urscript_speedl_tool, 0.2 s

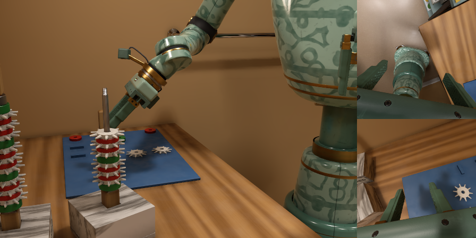R -153 237 807, -68 72 -17, -24 0 97, 49. L 326 112 557, 0 100 0, -95 0 30, 110. Base. Camera 393, 0 28 96, 100 -1 0

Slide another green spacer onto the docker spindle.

speedl(in_tool([-0.031, 0.235, 0.069, -0.47, 0.01, 0.47]), a=5) # right
rq_move(141) # right
speedl(in_tool([0.000, 0.000, 0.000, 0.00, 0.00, 0.00]), a=5) # left
rq_move(0) # left
set_base([0.000, 0.000, 0.00])
